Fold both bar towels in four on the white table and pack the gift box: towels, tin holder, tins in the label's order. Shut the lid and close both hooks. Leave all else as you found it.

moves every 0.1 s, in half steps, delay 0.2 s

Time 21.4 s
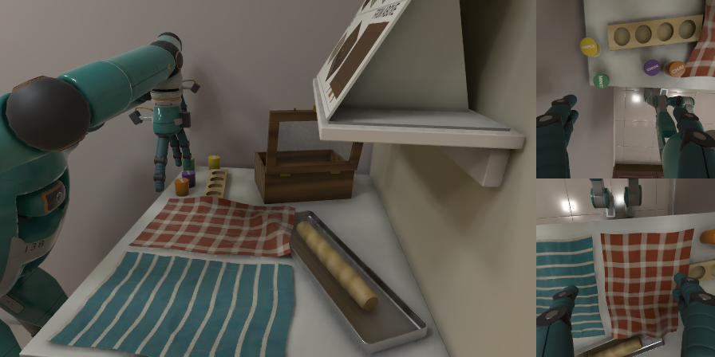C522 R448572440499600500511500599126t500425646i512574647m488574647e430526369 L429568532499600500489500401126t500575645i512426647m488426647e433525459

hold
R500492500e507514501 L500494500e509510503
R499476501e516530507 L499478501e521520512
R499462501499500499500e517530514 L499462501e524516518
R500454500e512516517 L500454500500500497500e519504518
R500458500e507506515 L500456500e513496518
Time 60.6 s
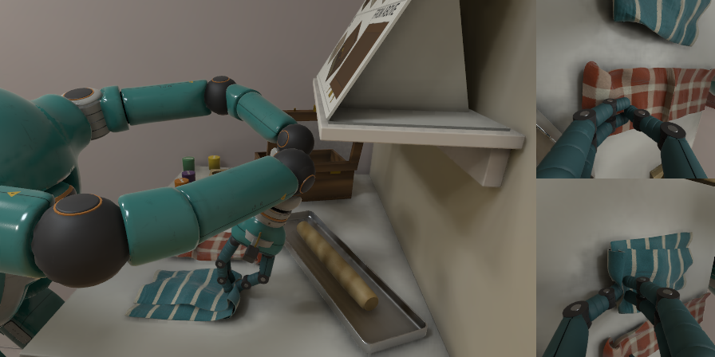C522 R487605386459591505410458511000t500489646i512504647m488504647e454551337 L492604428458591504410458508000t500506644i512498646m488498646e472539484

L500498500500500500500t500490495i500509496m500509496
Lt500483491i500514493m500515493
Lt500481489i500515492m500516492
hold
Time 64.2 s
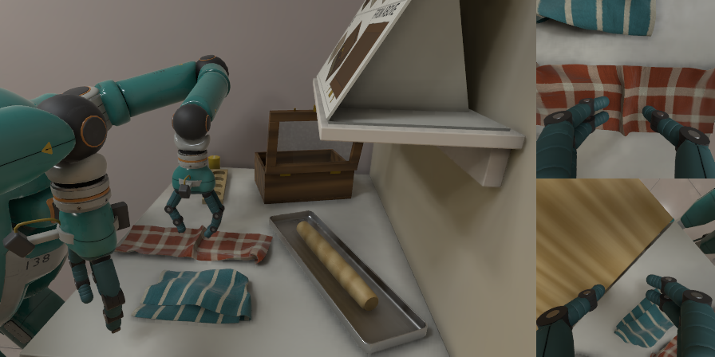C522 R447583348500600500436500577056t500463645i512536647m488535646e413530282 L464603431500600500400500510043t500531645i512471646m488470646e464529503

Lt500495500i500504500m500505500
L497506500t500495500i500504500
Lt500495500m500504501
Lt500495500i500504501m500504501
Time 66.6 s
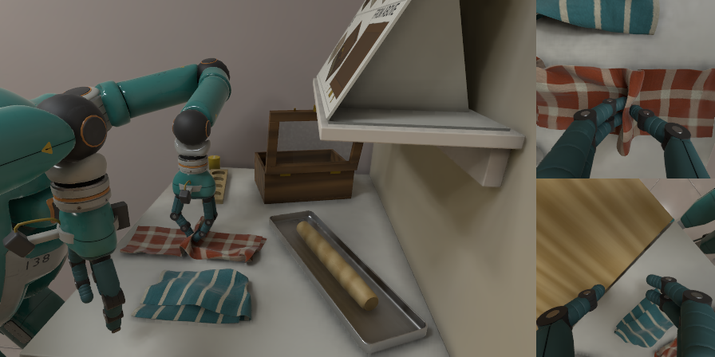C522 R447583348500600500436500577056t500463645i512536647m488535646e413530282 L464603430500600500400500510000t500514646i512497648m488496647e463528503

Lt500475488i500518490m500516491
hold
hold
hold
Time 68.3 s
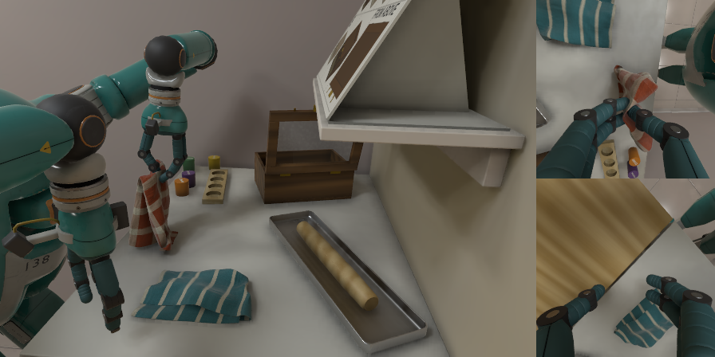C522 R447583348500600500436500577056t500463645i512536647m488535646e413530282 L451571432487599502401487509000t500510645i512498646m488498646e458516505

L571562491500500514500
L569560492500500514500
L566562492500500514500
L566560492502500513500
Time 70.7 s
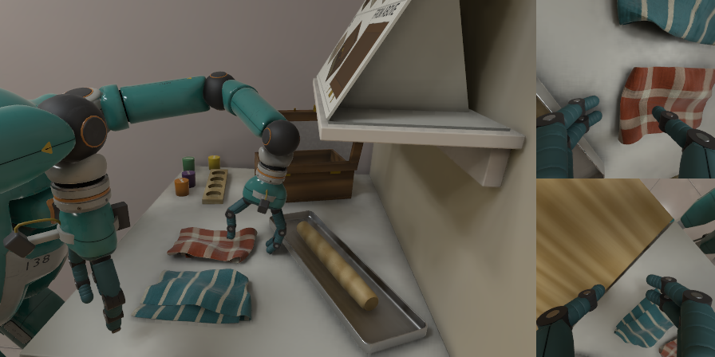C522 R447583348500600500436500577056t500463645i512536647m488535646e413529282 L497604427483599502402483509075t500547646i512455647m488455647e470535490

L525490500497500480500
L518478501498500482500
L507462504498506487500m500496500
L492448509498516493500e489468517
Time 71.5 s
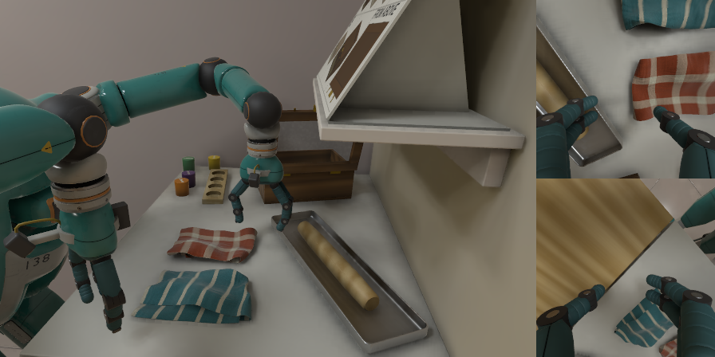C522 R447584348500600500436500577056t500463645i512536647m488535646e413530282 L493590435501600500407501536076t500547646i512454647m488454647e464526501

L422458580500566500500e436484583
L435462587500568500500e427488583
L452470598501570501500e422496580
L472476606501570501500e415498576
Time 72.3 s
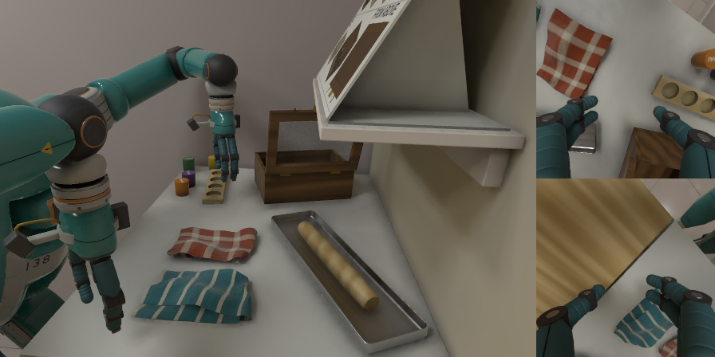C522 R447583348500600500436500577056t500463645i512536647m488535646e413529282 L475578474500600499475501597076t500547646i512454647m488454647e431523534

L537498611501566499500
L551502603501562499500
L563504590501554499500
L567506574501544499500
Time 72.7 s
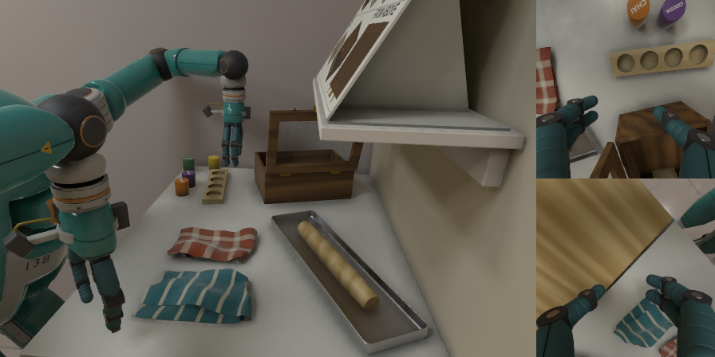C522 R447583348500600500436500577056t500463645i512536647m488535646e413529282 L484578501500600499527501596076t500547646i512454647m488454647e420524540

L554506550501532499500
L537504531503522497500
L521502515503512497500
L511500508501506499500
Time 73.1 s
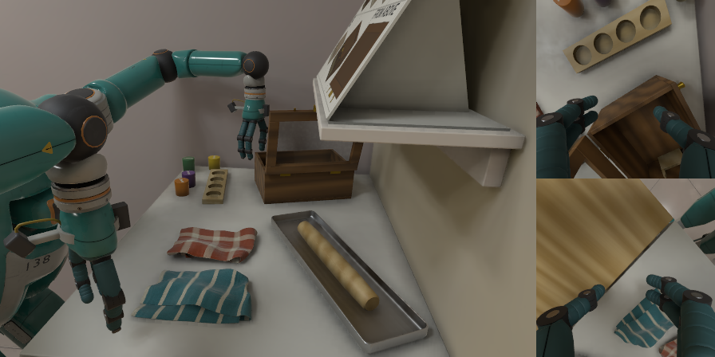C522 R447583348500600500436500577056t500463645i512536647m488535646e413529282 L494579511500600500547500588076t500547646i512454647m488454647e424525538

hold
hold
hold
L499522501500498500500
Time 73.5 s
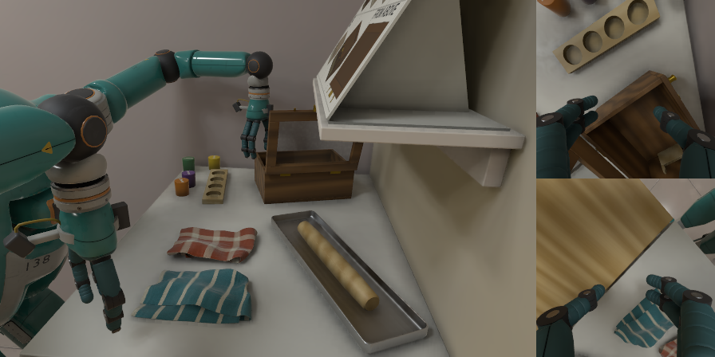C522 R447583348500600500436500577056t500463645i512536647m488535646e413529282 L494579512500600500548500588076t500547646i512454647m488454647e425525538

L497544503500494500500
L496550504500488500500
L497542503500480500500
L499526501500474500500
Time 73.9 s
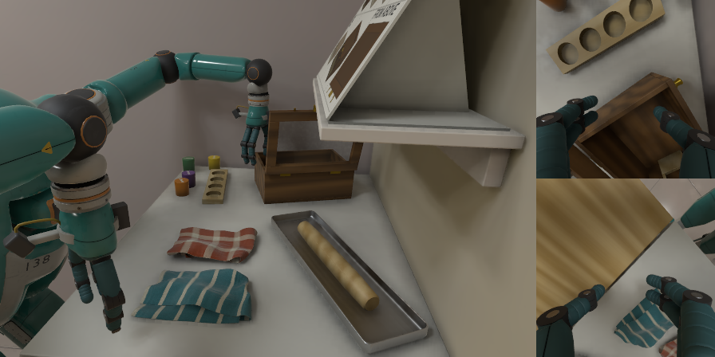C522 R447583348500600500436500577056t500463645i512536647m488535646e413529282 L494588512500600500542500591076t500547646i512454647m488454647e424526538

L499512499500472500500
L497504494499472501500
L497502489499472501500
L500502477500472500500
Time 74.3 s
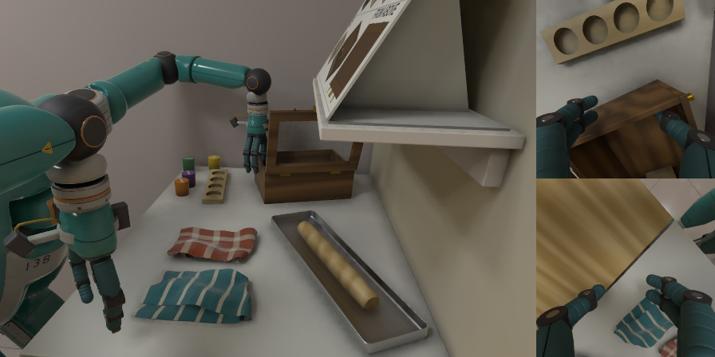C522 R447583348500600500436500577056t500463645i512536647m488535646e413529282 L493590512500600500523500597076t500547646i512454647m488454647e424526539

L500502466500470500500
L500500460499468501500t500497500
L502498458499466501500t500495500
L507500459500466500500t500494500e520494488
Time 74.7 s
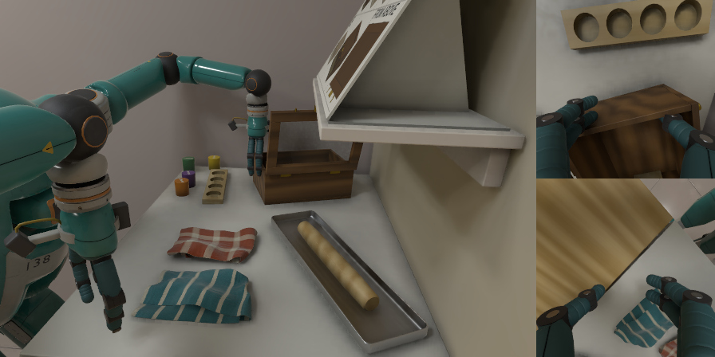C522 R447583348500600500436500577056t500463645i512536647m488535646e413529282 L494590505500600500502500600080t500550646i512454647m488453647e427527538

L508500463500464500500i500502500m500503500
L511498466499464499500t500493500i500505500m500506500
L511500469500464500500t500490500i500507500m500510500
L514500472500462500500
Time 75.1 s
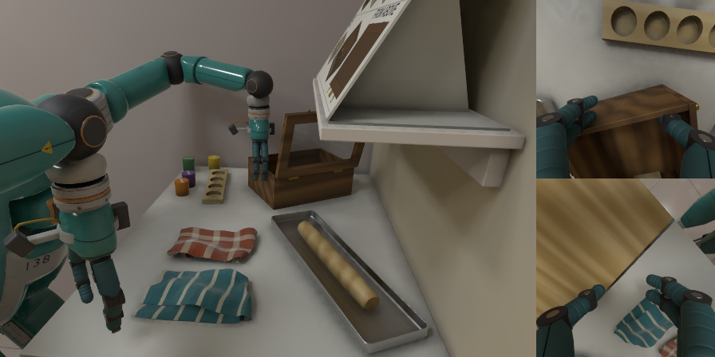C522 R447583348500600500436500577056t500463645i512536647m488535646e413529282 L495590498500600500482500598078t500548645i512456647m488451647e431526535

L517500472500462500500t500491500i500503500m500509500
L518500476499462499500t500494500i500499500m500508500
L520500477499462499500t500496500i500497500m500507500
L521500481500462500500t500497500i500496500m500506500
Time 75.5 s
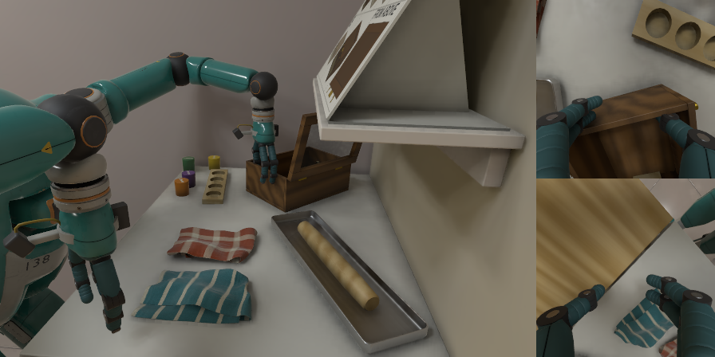C522 R447583348500600500436500577056t500463645i512536647m488535646e413529282 L499590491500600500458500591074t500546646i512460647m488451647e436527532

L524500481500462500500t500498500m500505500
L524500484500460500500t500499500i500497500
L525500488500460500500m500505500
L525500491500462500500i500498500
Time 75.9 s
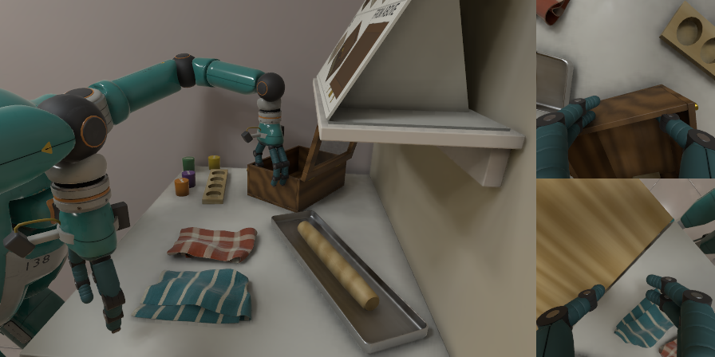C522 R447583348500600500436500577056t500463645i512536647m488535646e413529282 L504590487500600500437500578076t500546646i512457647m488450647e442527529

L528500494500462500500t500499500
L528500497500460500500
L530500498500462500500t500497500i500501500m500507500
L527500501500466500500t500495500i500502500m500508500
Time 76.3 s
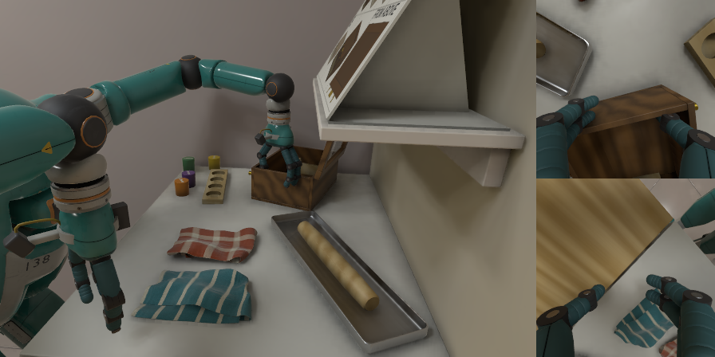C522 R447583348500600500436500577056t500463645i512536647m488535646e413529282 L510590486500600500421500561077t500547646i512455647m488450646e446528525

L521500501500472500500i500503500
L513500501501480499500
L504500501501486499500t500496500i500501500m500507500
L503500503t500497500i500499500
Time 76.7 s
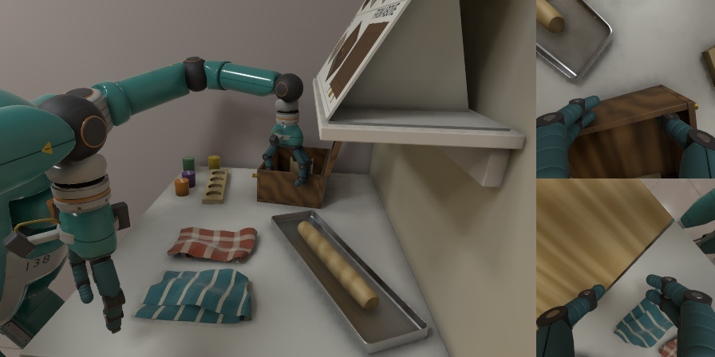C522 R447583348500600500436500577056t500463645i512536647m488535646e413529282 L514590485500600500413500550075t500546646i512458647m488450646e449529523

Lt500498500m500506500
Lt500499500i500498500
Lm500505500
L497500500500498500500t500498500i500502500m500508500
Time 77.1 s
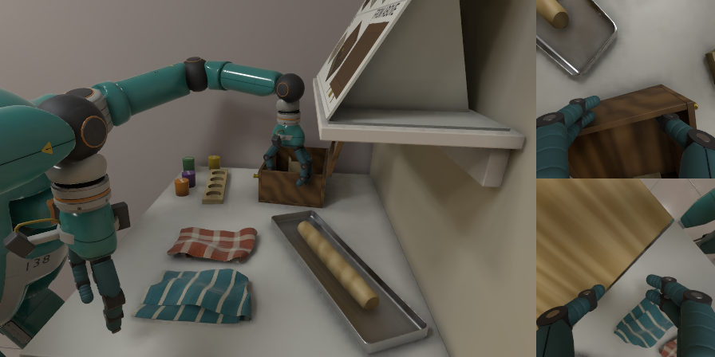C522 R447583348500600500436500577056t500463645i512536647m488535646e413529282 L514590486500600500412500548076t500546646i512457647m488450646e449529522

L497498500500510500500t500490499i500508499m500514500e497492500
L497492500500524500500t500481498i500515499m500520499
L496478499500528500500t500476496i500519498m500523498
L490464499500524500500t500477495i500519497m500522497
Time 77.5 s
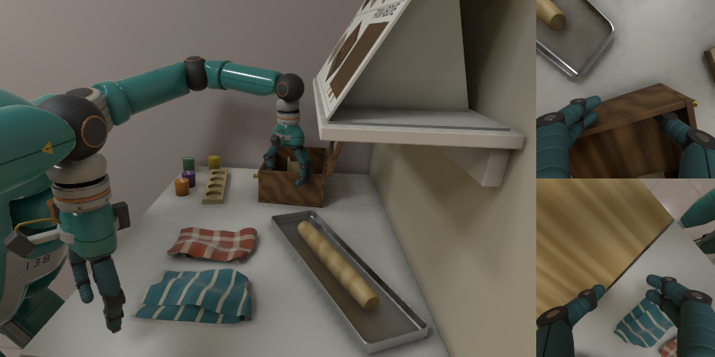C522 R447583348500600500436500577056t500463645i512536647m488535646e413529282 L514590486500600500417500556060t500538645i512463646m488460646e449528522

L482446493500508500500t500486497i500510498m500514498
L473438482500490500500i500507499m500513498
L466458461500470500500t500512504i500490503m500494502
L463488441501452501500t500519504i500485503m500486502
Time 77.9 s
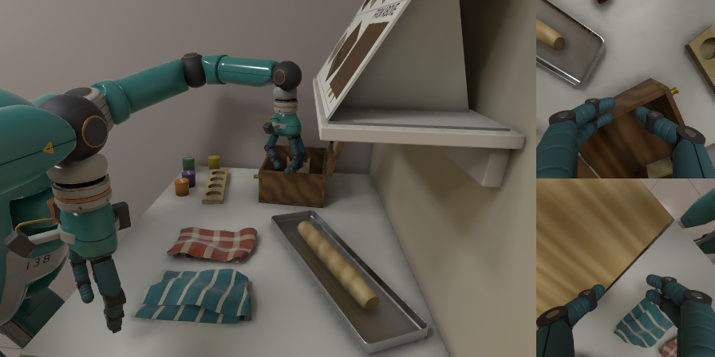C522 R447583348500600500436500577056t500463645i512536647m488535646e413529282 L510579484500600500421500562023t500519642i512479644m488478644e447525523

L470504442500454503500t500517503
L484504468499476501500
hold
hold
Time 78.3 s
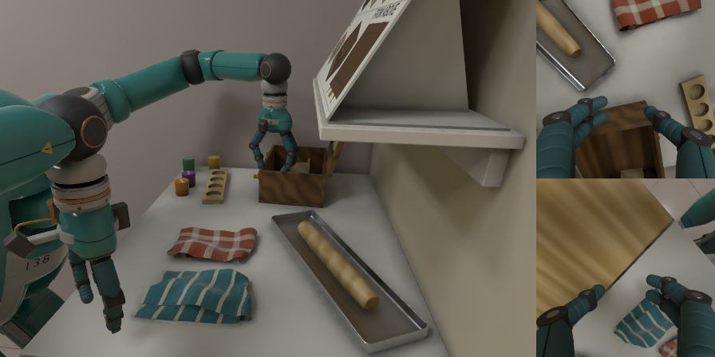C522 R447584348500600500436500577056t500463645i512536647m488535646e413529282 L504578474500600500407500538055t500536645i512465647m488465646e448524522

L491504475500492500500
L481510445500480500500
L469516417501472501500
L463520400500468503500
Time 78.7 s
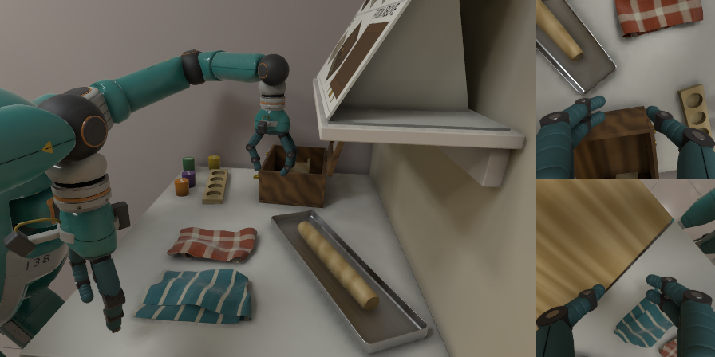C522 R447583348500600500436500577056t500463645i512536647m488535646e413529282 L503579468500600500405500531056t500537645i512464647m488464646e449524521

L462528390499472501500e542500449
L466536392499478501500e543500441
L469544397500486500500
L473546407
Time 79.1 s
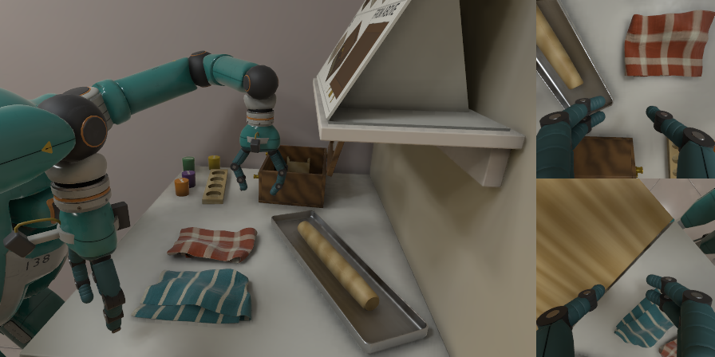C522 R447583348500600500436500577056t500463645i512536647m488535646e413529282 L495586442500600500401500511056t500537645i512464647m488464646e458524510

L479538430499498501500
L488524455499500501500
L495512476
L497506489
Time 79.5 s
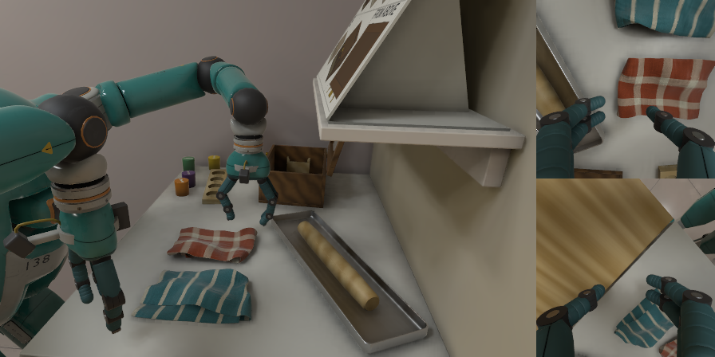C522 R447583348500600500436500577056t500463645i512536647m488535646e413529282 L491593429500600500400500509056t500537645i512464647m488464646e465527499

L499504496
hold
hold
hold
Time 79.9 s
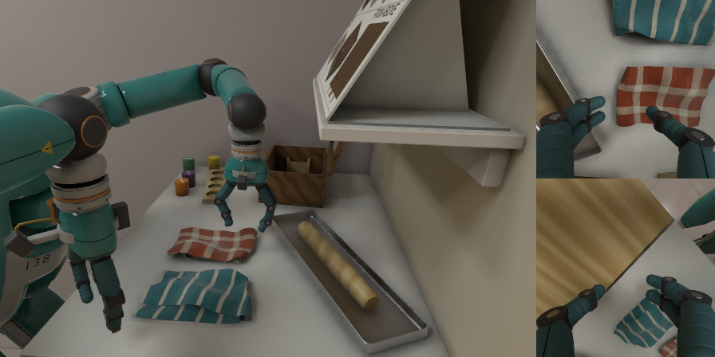C522 R447583348500600500436500577056t500463645i512536647m488535646e413529282 L491594428500600500400500509056t500537645i512464647m488464646e466528498

L499518501500502500500t500495500i500505500m500505500
L497538503500504500500
L496552504500504500500t500495500i500505500e503516503
L497552503500504500500t500495500i500505500m500505500
L499542501t500495500i500506500m500505500
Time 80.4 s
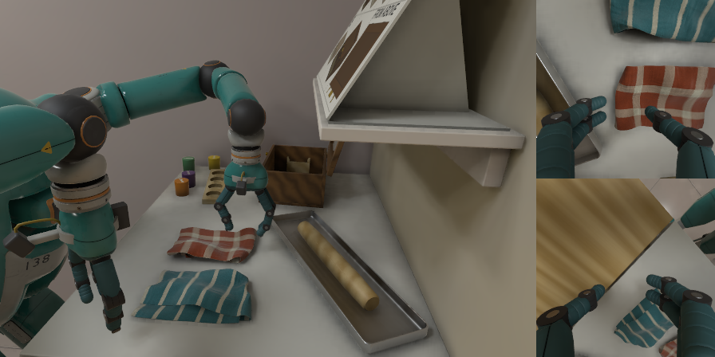C522 R447583348500600500436500577056t500463645i512536647m488535646e413529282 L491599428500600500401500511049t500533645i512468647m488468646e466531498

L499528501t500495500
L499514501t500495500i500506500m500504500
Lt500495500i500506500m500504500
Lt500495500i500506500m500504500
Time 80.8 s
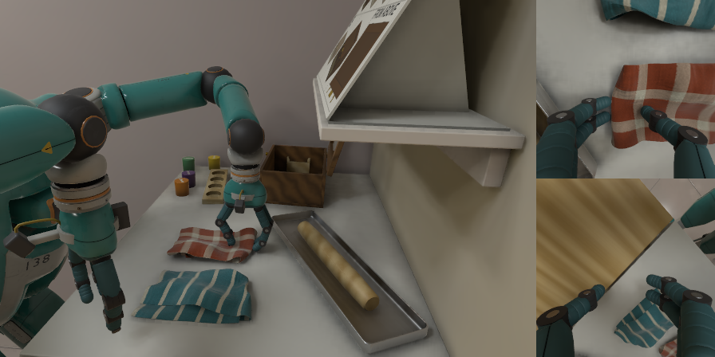C522 R447583348500600500436500577056t500463645i512536647m488535646e413529282 L490607429500600500401500513038t500528645i512474647m488473646e467533498

Lt500495500i500506500m500504500
Lt500495500i500506500m500504500
Lt500495500i500506500m500504500
Lt500495500i500506500m500504500
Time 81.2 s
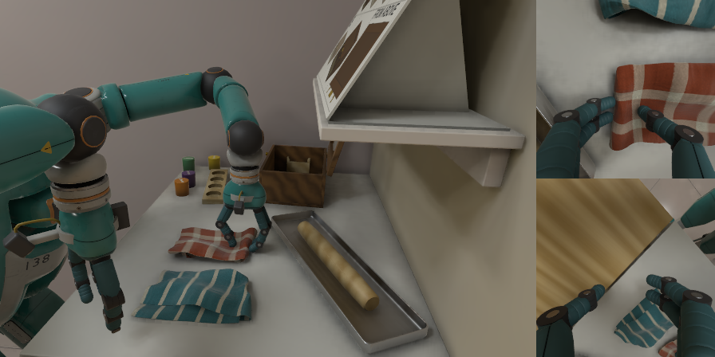C522 R447583348500600500436500577056t500463645i512536647m488535646e413529282 L490607429500600500401500513027t500523645i512481647m488477646e467533498

Lt500495500i500506499m500504500
Lt500495500i500506499m500504500
Lt500495500i500506500m500504501
Lt500495500i500505500m500504500
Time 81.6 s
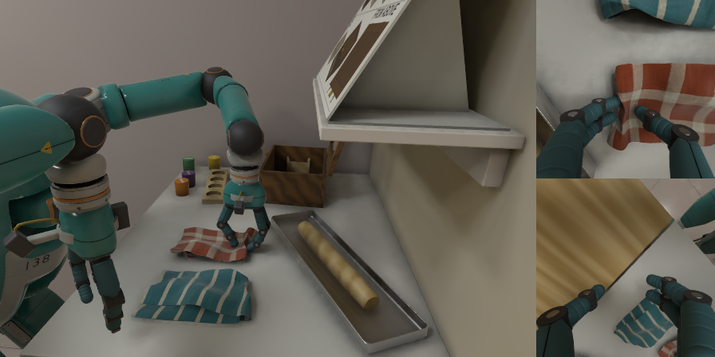C522 R447583348500600500436500577056t500463645i512536647m488535646e413529282 L490607429500600500401500513019t500519646i512486647m488481646e467533498

Lt500495500i500505500m500505500
Lt500494500i500506500m500506500
Lt500499500i500506500
Li500507499m500506500
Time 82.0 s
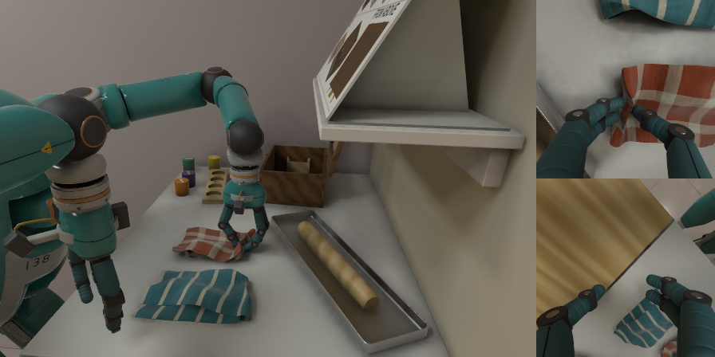C522 R447583348500600500436500577056t500463645i512536647m488535646e413529282 L490607429500600500401500513011t500516646i512490647m488486647e467533498

Lt500500499i500508499m500506500
L501502501m500506499
L501496501i500506499m500507499
L501490501m500506500
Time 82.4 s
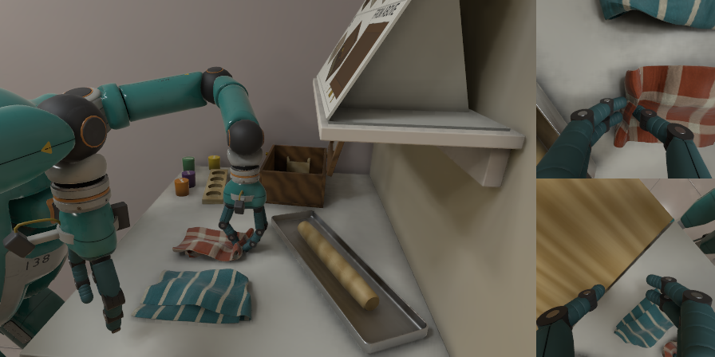C522 R447583348500600500436500577056t500463645i512536647m488535646e413529282 L490607429500600500401500513007t500517646i512496648m488491647e467533498

L501484501m500506500
L500480500m500505500
L500480500t500490497i500507497m500506497
L500488500t500482492i500513493m500511493
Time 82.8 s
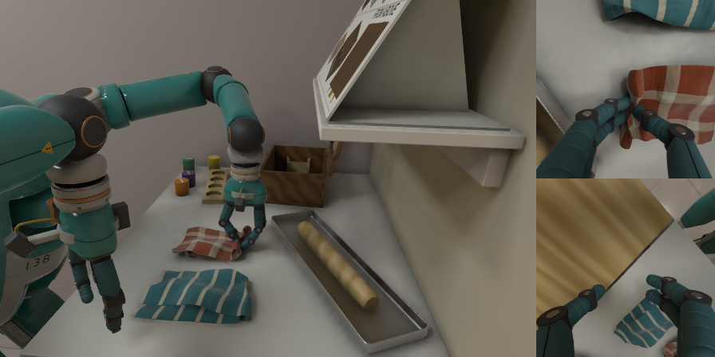C522 R447583348500600500436500577056t500463645i512536647m488535646e413529282 L490604429500600500401500513002t500517646i512499647m488497647e467532498

Lt500476488i500518490m500516490
Lm500515491
Lt500478489
hold
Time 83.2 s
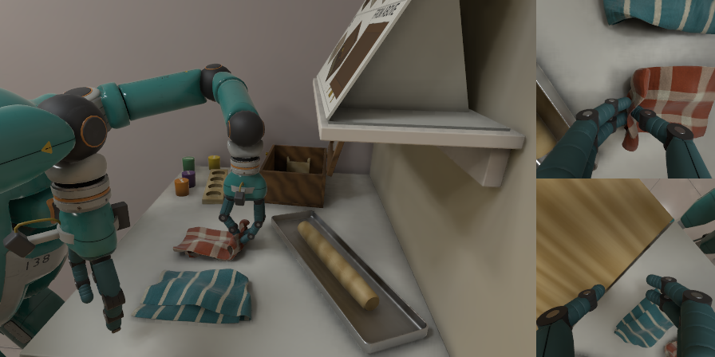C522 R447583348500600500436500577056t500463645i512536647m488535646e413529282 L490602429500600500401500513000t500514645i512499647m488499646e466531498

hold
L500494500500502500500
L496474501501516499500
L493446504501532496500
L490418507503546494500
L487400510504558493500e482452510
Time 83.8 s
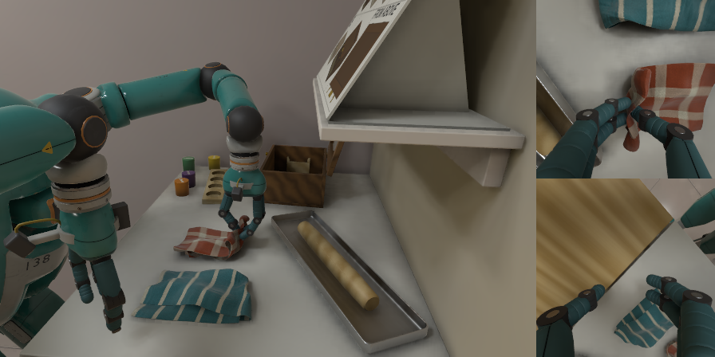C522 R447583348500600500436500577056t500463645i512536647m488535646e413529282 L489594429502600501404501528000t500514645i512499647m488499646e466529499

L489392511504564493500e478446512
L490394516506564494500
L503406531506564494500
L518422551504564493500
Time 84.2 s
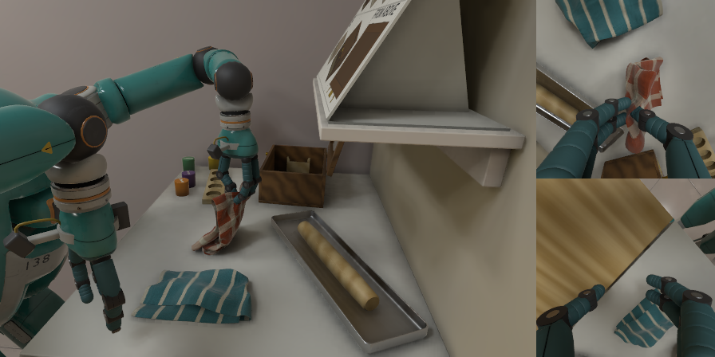C522 R447583348500600500436500577056t500463645i512536647m488535646e413529282 L487571432507600502427504569000t500514645i512499647m488499645e461519502

L535446573504564493500
L549466590506562494500
L558480601504558496500
L561486604503556494500e461512554
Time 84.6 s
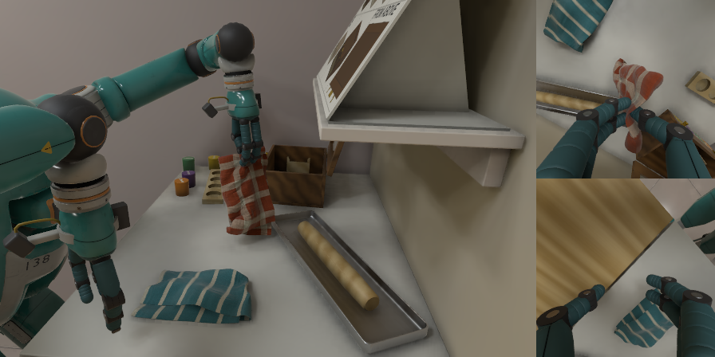C522 R447583348500600500436500577056t500463645i512536647m488535646e413529282 L495561449512599501466503594000t500514645i512499647m488499645e455518511

L562490605503554494500e462504544
L559492605504550496500
L556500603503540497500
L552510598503528500500
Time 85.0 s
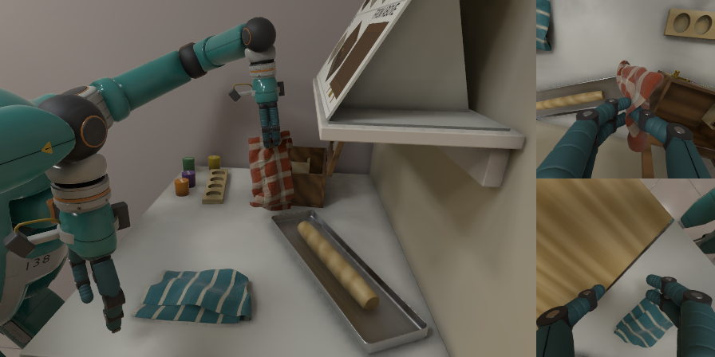C522 R447583348500600500436500577056t500463645i512536647m488535646e413529282 L506559470514599498499502600000t500514645i512499647m488499645e447520521

L545516591500516503500
L539522583500508506500
L536528580499502507500
L533534577499500507500
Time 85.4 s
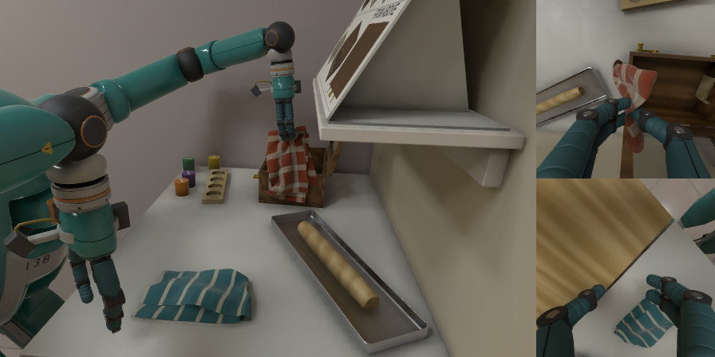C522 R447583348500600500436500577056t500463645i512536647m488535646e413529282 L516563492509599496513503599000t500514645i512499647m488499645e445523524

L526542568499500507500
L519548555499500504500e506508500
L513554547499500504500
L509554542499500504500
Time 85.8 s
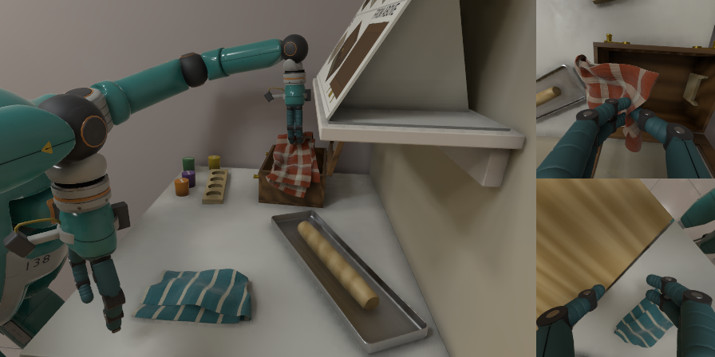C522 R447583348500600500436500577056t500463645i512536647m488535646e413529282 L521572506504600494513505599000t500514645i512499647m488499645e447526524

L508558541499500504500
L509556539500500503500
L509552539
L508548538504500501500
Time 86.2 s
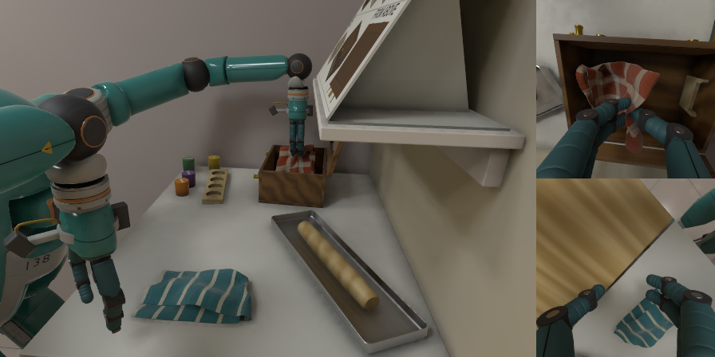C522 R447583348500600500436500577056t500463645i512536647m488535646e413529282 L523583514501600493513506599000t500514645i512499647m488499645e448531524

L505546538506500500500
L505546535506500500500
L506546537506500500500
L506546537506500500500
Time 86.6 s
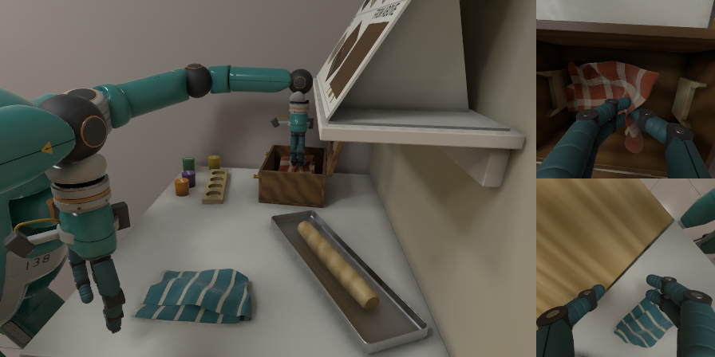C522 R447583348500600500436500577056t500463645i512536647m488535646e413529282 L524594523500600497513503599000t500514645i512499647m488499645e449535524

L505540532
L503534525503500500500
L502520516503500500500
hold
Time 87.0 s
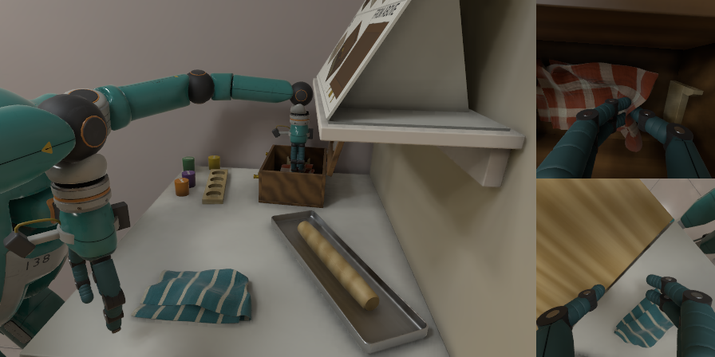C522 R447583348500600500436500577056t500463645i512536647m488535646e413529282 L525602529500600499513501599000t500514645i512500647m488499645e450539524

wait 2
L501500501
Li500517491m500514493
L501500501504500499500t500489494i500505495m500503497
L500498503507500498500t500508500i500484500m500482501
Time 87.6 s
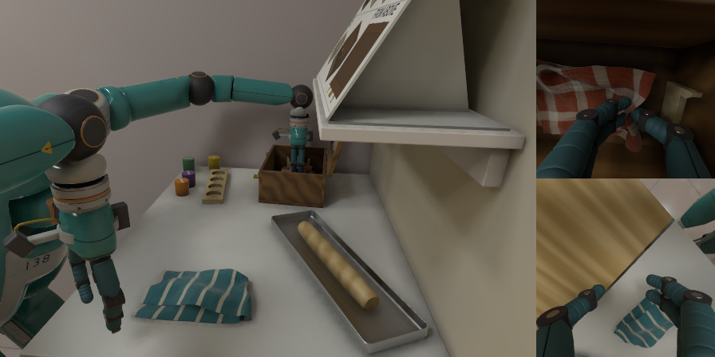C522 R447583348500600500436500577056t500463645i512536647m488535646e413529282 L525602530500600500513500599000t500514645i512500647m488499645e451539523

L500496506513500498500t500522501i500471500m500467501
L500496506518500498500t500526501i500465500m500468501
L502492507521500498500t500519501i500474500
Re499500499 L502486507521500495500t500508500i500486500e497482500
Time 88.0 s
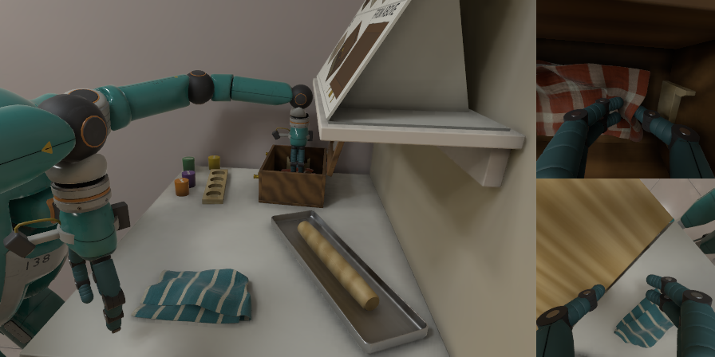C522 R447583348500600500436500577056t500463645i512536647m488535646e413529282 L525602531501600509513491599037t500530645i512478647m488474647e450538524

L500472511521500495500t500504500i500494500m500496500
L499460513520500497500i500498500
L497450506511498500500t500501500
L497442497503496500500t500499500
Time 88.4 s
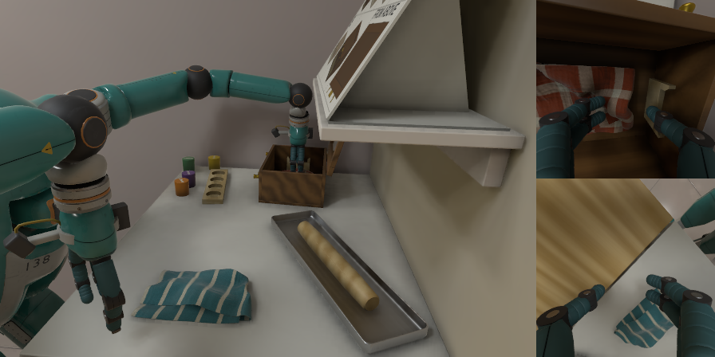C522 R447583348500600500436500577056t500463645i512536647m488535646e413529282 L525596533504597525512475596057t500538645i512464646m488464646e449534524

L494430489494492500500
L491426480489486500500
L490444468489474497500
L488472455491462497500
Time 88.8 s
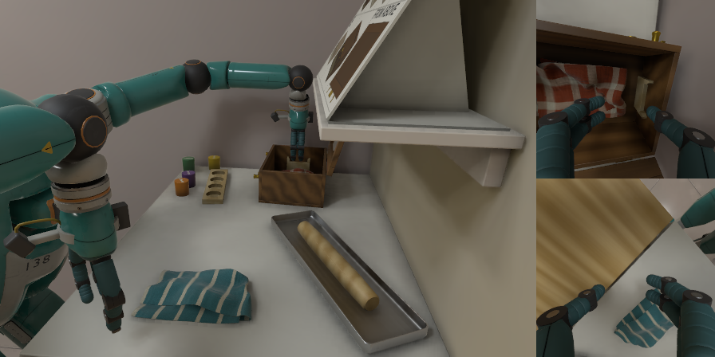C522 R447583348500600500436500577056t500463645i512536647m488535646e413529282 L524582531502597522506478597057t500537645i512464646m488464646e448530524

L485490438491448497500
L482498427490436496500e501492496
L479500421490430496500e501492496
L478500420490428496500e501492496
